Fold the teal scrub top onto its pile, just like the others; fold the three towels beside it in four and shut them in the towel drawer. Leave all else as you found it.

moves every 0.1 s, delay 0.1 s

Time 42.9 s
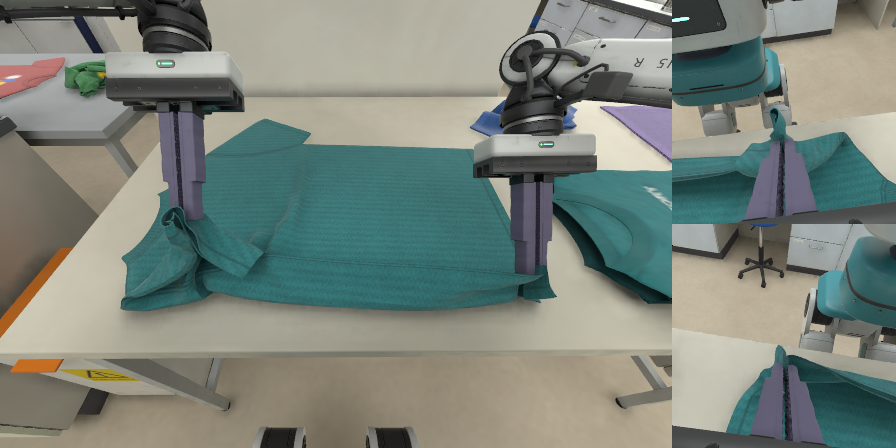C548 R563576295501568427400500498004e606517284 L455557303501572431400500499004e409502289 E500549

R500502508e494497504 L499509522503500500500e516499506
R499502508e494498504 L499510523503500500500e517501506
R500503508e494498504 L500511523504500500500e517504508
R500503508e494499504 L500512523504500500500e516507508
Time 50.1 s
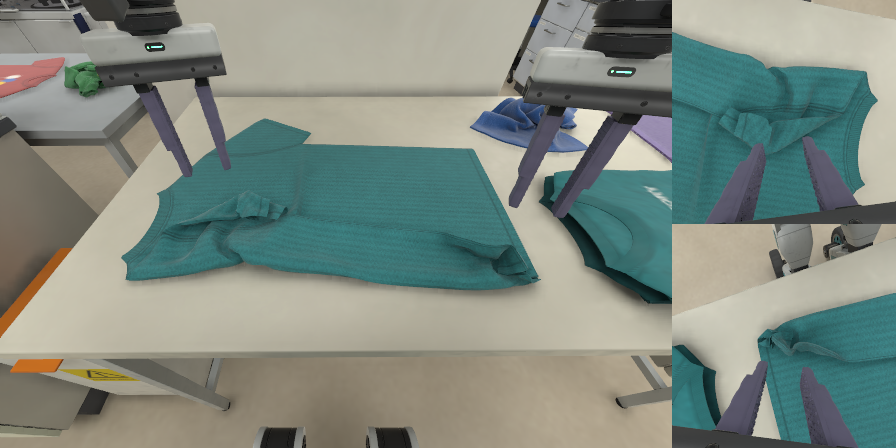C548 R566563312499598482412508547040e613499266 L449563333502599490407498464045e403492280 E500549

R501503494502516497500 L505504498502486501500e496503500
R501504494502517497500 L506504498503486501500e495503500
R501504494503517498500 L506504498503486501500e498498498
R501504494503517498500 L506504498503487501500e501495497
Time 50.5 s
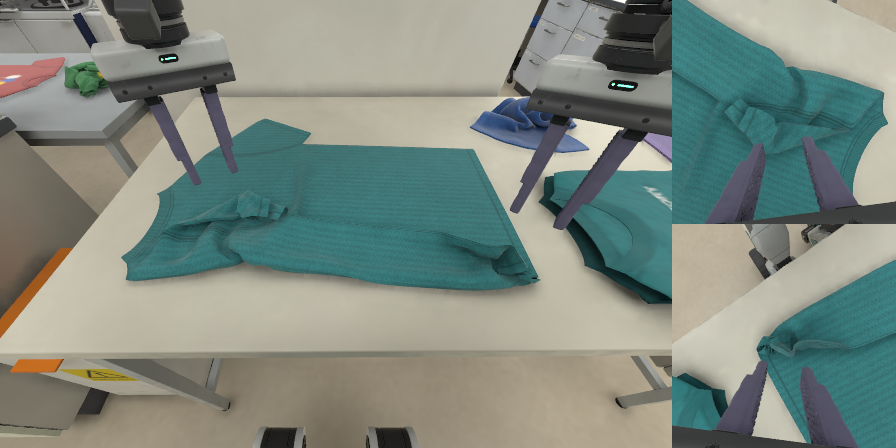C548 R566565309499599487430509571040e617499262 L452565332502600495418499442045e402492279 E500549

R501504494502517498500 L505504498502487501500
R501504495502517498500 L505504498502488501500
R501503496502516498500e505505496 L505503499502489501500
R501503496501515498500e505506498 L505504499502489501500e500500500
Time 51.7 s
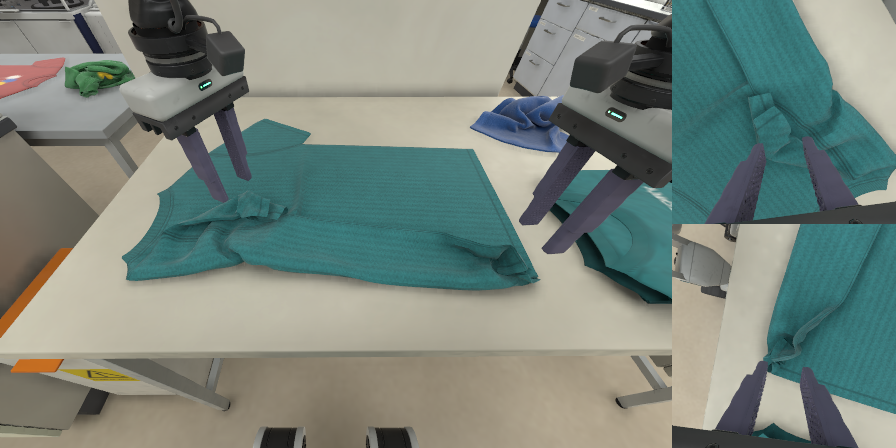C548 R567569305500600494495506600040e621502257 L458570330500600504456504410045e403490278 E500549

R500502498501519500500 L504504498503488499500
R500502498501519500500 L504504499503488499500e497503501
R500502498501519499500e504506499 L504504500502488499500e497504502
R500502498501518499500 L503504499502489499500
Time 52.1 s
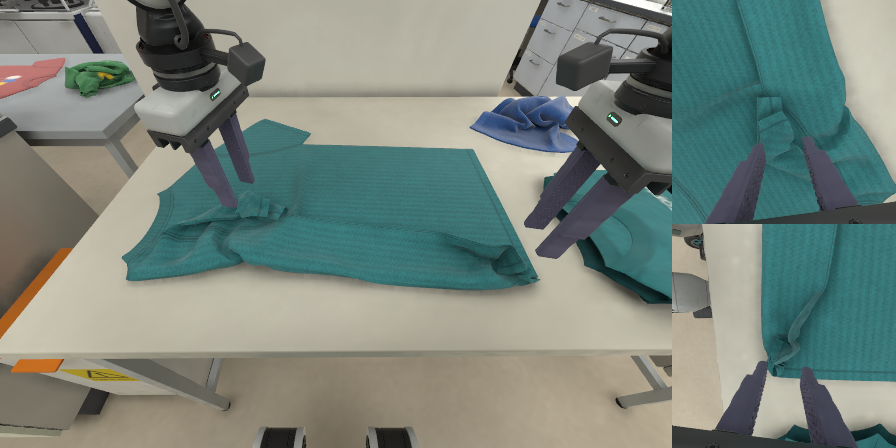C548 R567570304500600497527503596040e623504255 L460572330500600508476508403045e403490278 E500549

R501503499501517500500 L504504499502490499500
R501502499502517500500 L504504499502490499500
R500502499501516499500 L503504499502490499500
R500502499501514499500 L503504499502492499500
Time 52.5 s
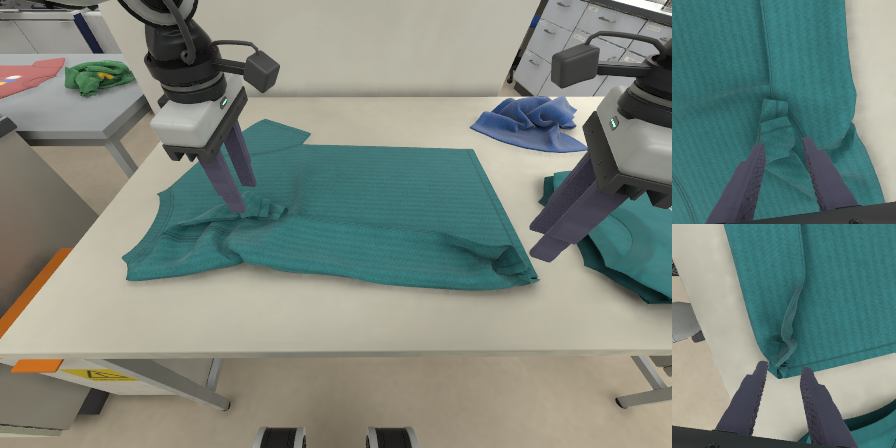C548 R567571303499600499548501588040e624505254 L461574329500599511490511401045e403489277 E500549

R500502499501513500500 L502504499502493499500
R500502499501512500500 L502504500501495499500
R500503499500510500500 L502504500501496499500e499504502
R500503500500508500500 L501505500e497507504
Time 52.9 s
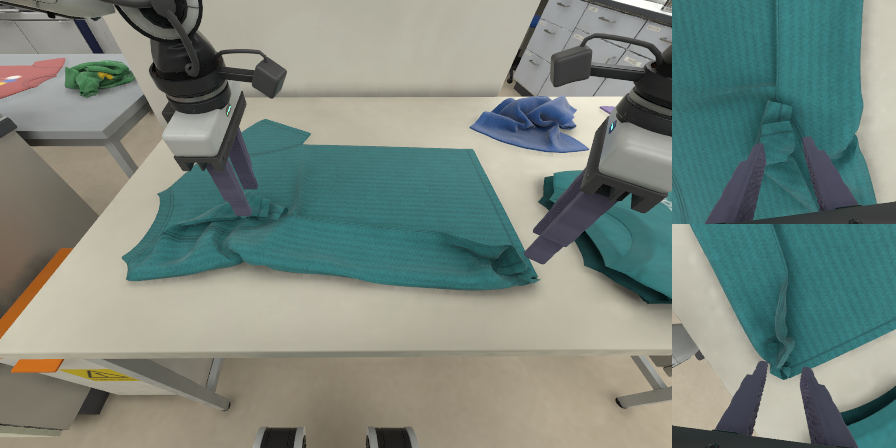C548 R567572303500600500565500576040e624505254 L462576329500599514500514401045e404489277 E500549

R500503500500506500500e502506501 L500504499500499500500e496507504
R500504500500505500500 L499504500500499500500
R500505500500504500500 L500505500
R500505500500504500500 L500505500
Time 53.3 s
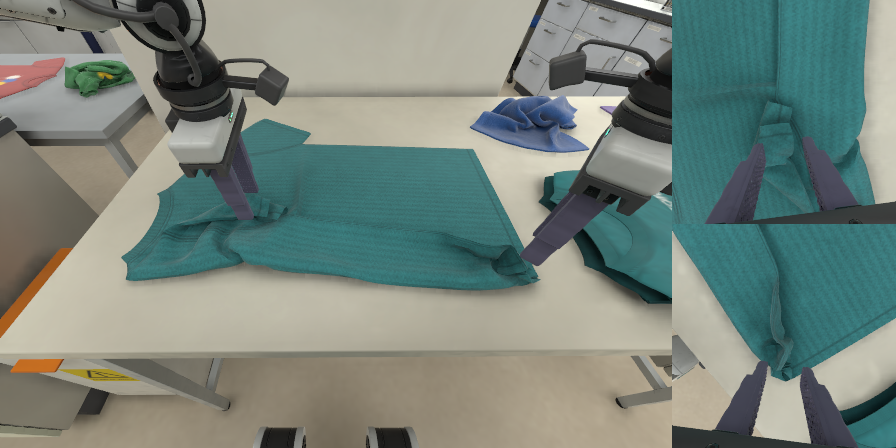C548 R567573303500600500571500571040e625507254 L462577329500599514502514401045e402491278 E500549

R500505500500504500500 L500505500
R500505500500503500500 L500505500
R500504500500503500500 L500504500
R500503500 L500503500
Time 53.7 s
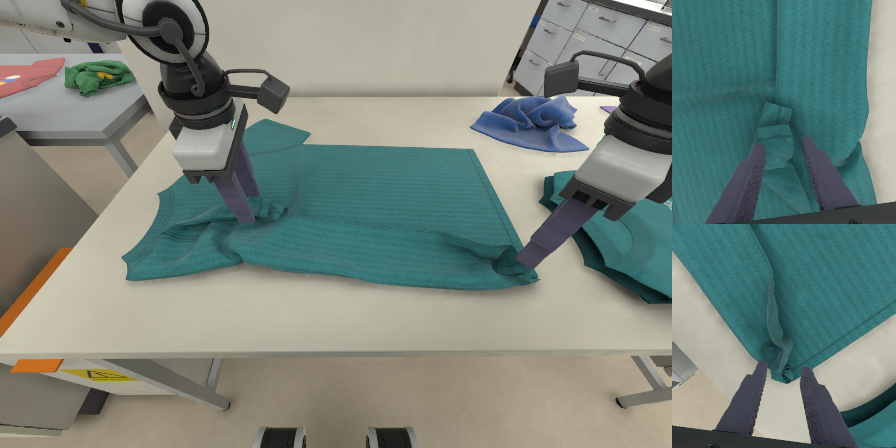C548 R567576303500600500574500567040e625507254 L462580329500599514502514401045e403492279 E500549

R500502500500501500500 L500502500
hold
hold
R500501500 L500501500
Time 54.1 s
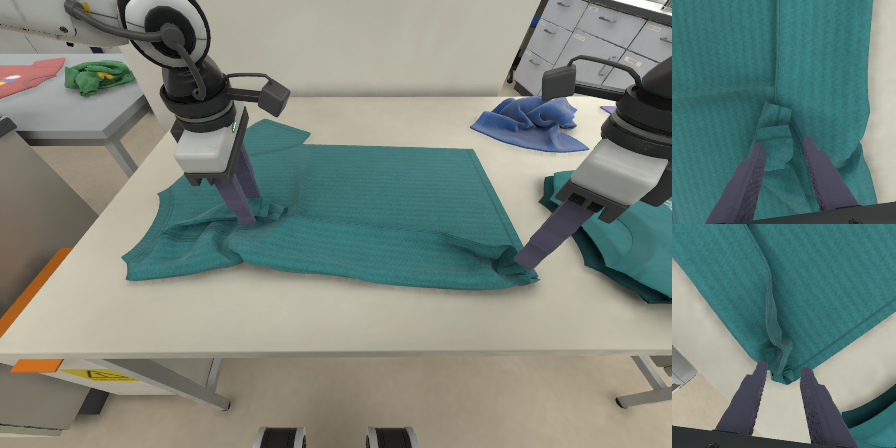C548 R567576303500600500575500566040e625507254 L462580329500599514502514401045e403492279 E500549

R500504500 L500503500
R500507500 L500506500
R500509500 L500507500
R500511500 L500508500
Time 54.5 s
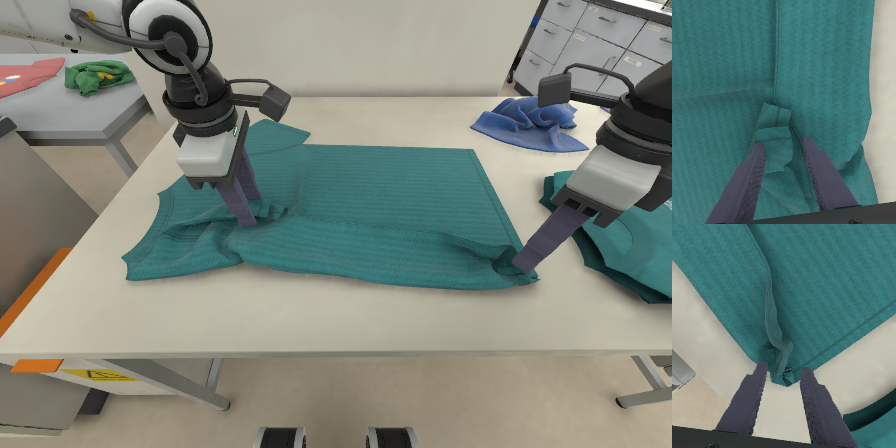C548 R567579303500600500575500566040e625508255 L462582329500599514502514401045e403493280 E500549

R500511500 L500508500
R500511500 L500508500
R500510500 L500508500
R500507500e503508501 L500506500
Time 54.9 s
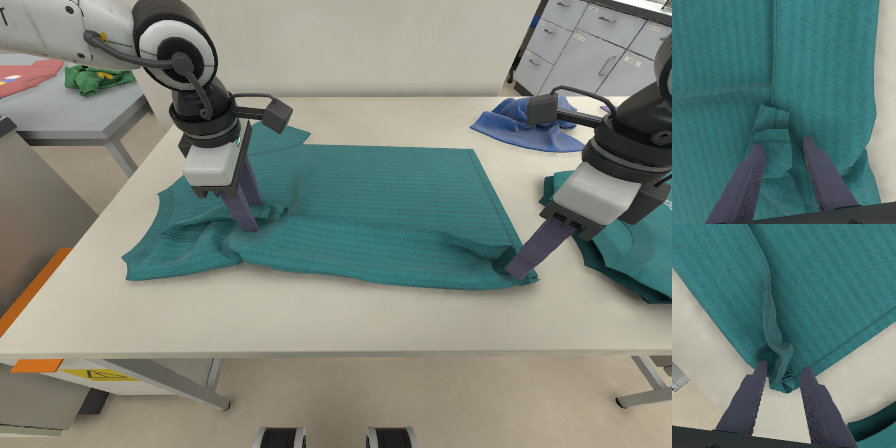C548 R567583303500600500575500566040e625510255 L462585329500599514502514401045e403494281 E500549

R500504500e503509501 L500504500
R500503500
R500501500
hold
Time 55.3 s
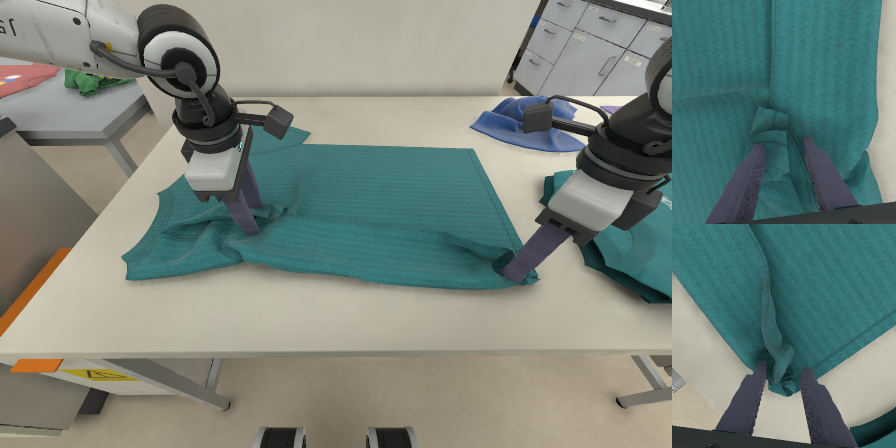C548 R567585303500600500575500566040e626512256 L462587329500599514502514401045e403495281 E500549

hold
R500500500500500500480 L500500501500500500490
L500500503500500500490
L500500504500500500490
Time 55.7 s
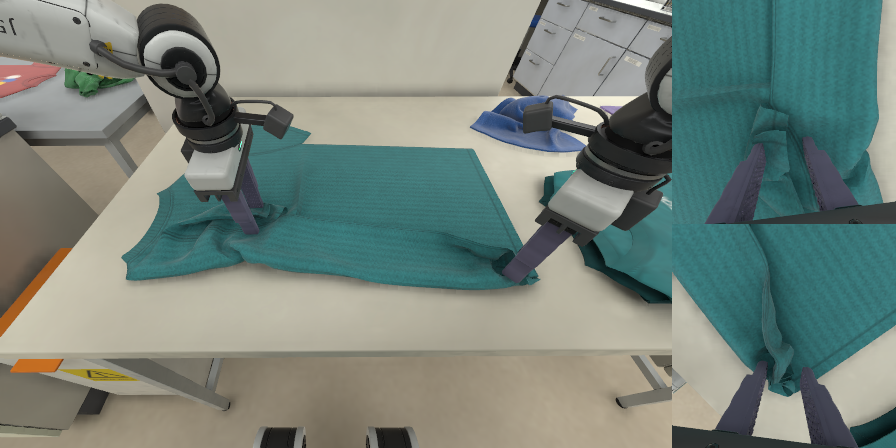C548 R567585303500600500575500566040e626512256 L462587329500599514502514401045e403495281 E500549

L500500505
L500499504
L500499503500500500490
L500500502500500500490
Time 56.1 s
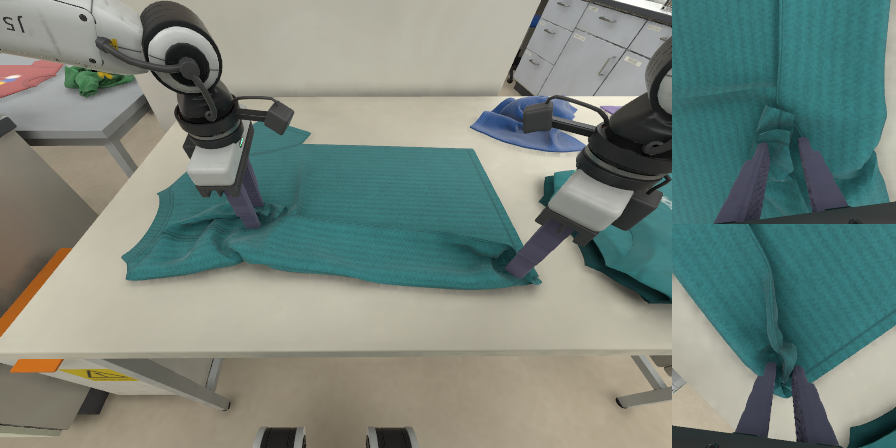C548 R567585303500600500575500566020e626512256 L462586331500599514502514401026e403495282 E500549

L500501501500500500497
hold
hold
hold
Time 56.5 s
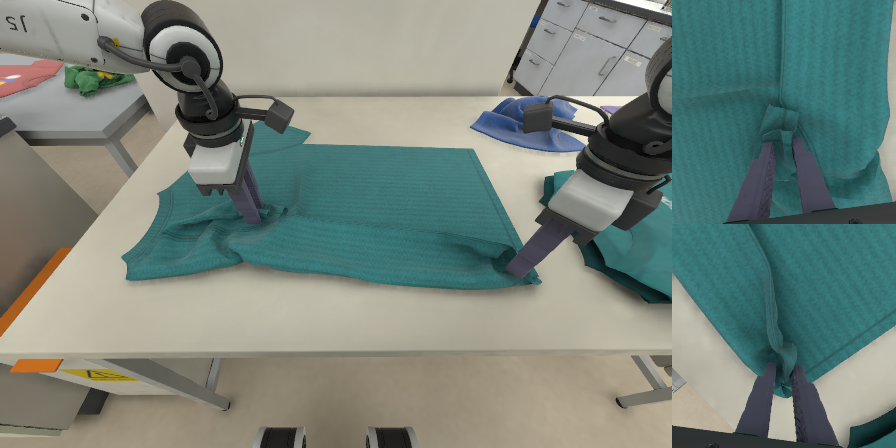C548 R567585303500600500575500566020e626512256 L462586332500599514502514401022e404495282 E500549

R500500500500500500490 L500500500500500500490
R500500500500500500490 L500500501500500500490
R500500500500500500490 L500499503500500500494
L500500503500500500494
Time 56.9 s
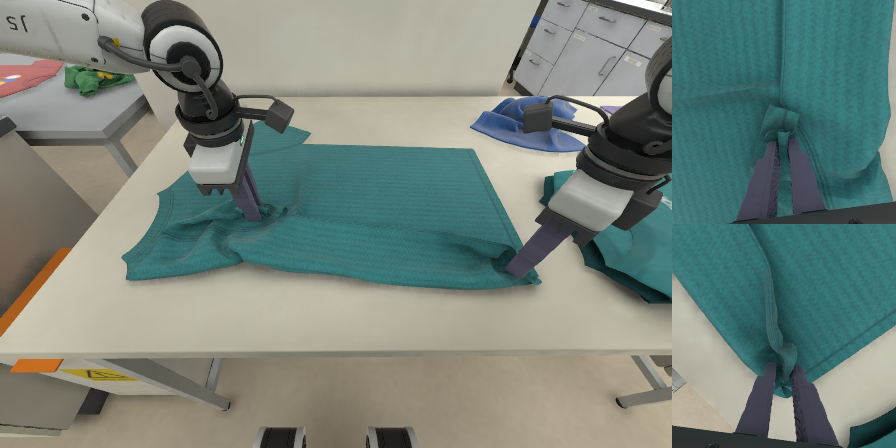C548 R567585303500600500575500566009e626512256 L462586332500599514502514401012e404495282 E500549

R500500500500500500495 L500500503500500500494
R500500500500500500495
hold
hold
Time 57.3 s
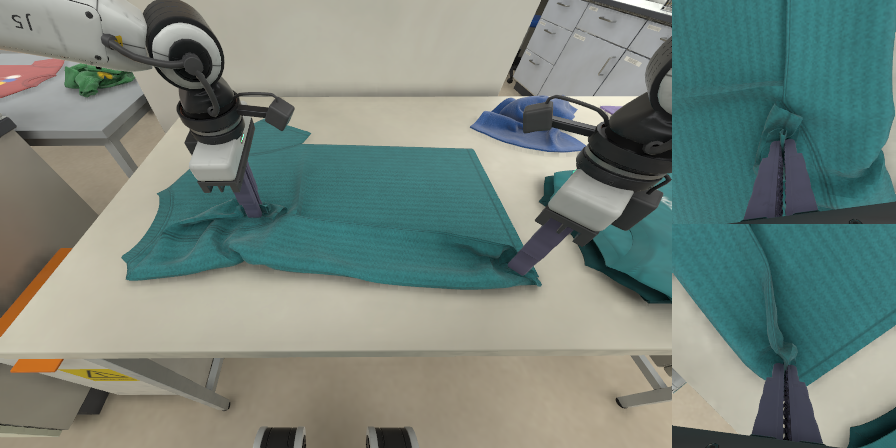C548 R567585303500600500575500566003e626512256 L462586333500599514502514401004e404495283 E500549

hold
hold
hold
R500499500500499500500 L500499501
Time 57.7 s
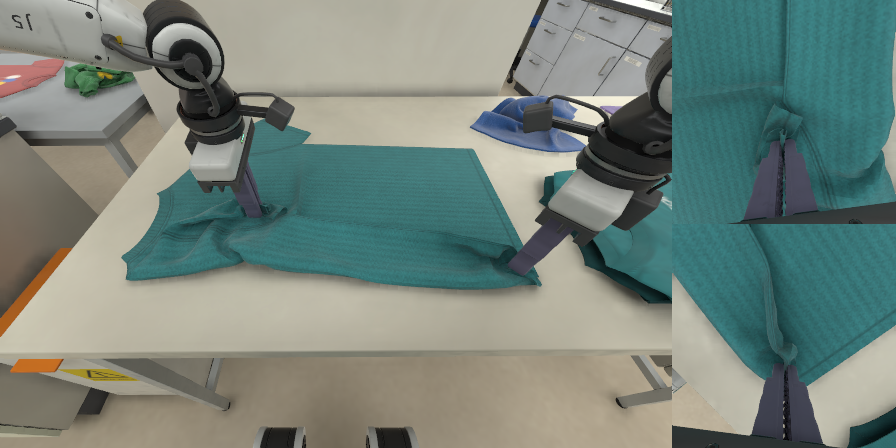C548 R567585303500600500575500566003e626512256 L462586333500599514502514401004e404495283 E500549

R501498501499497500500 L500497501499500500500
R501496502498495501500 L499495501498500500500
R502495502498493501500 L499495501498500500500
R503493503497490500500 L498493502498500500500
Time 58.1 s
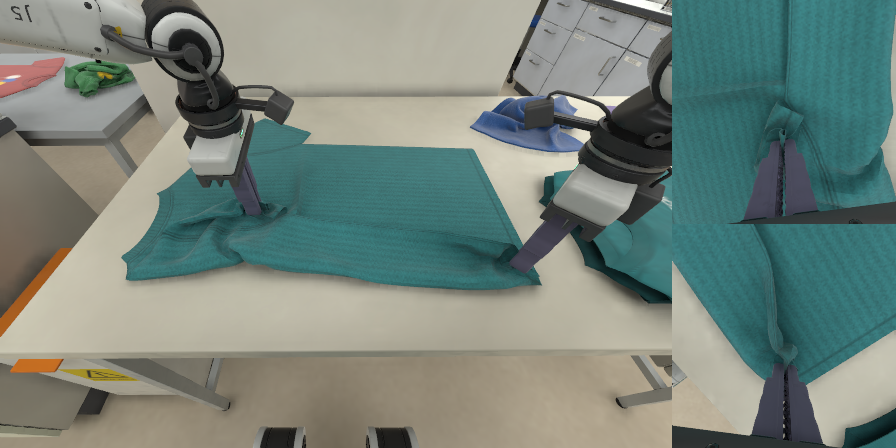C548 R568583303499600498572502570003e626512256 L462585333500599512502512401004e404495283 E500549

R503492503496488500500 L498491503497500500500
R502491504496487501500 L498490504496500500500
R503491505495487502500 L498490504496500500500
R504491506494486502500 L498490505496500500500
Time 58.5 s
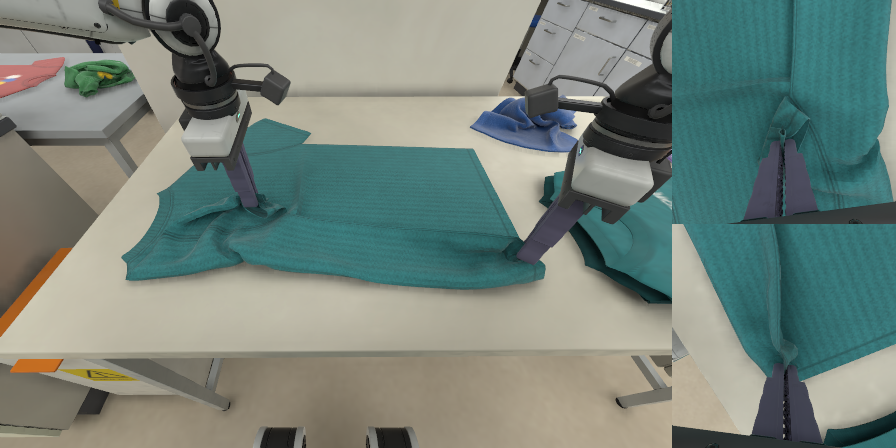C548 R569580305499600492558507581003e625511258 L461581335500600507502507400004e405496283 E500549

R504491506494485501500 L497491506495500500500
R504492506494485501500 L497491506495500500500
R504493506493485502500 L497492506495500500500
R504495507492486502500 L496494508495500501500
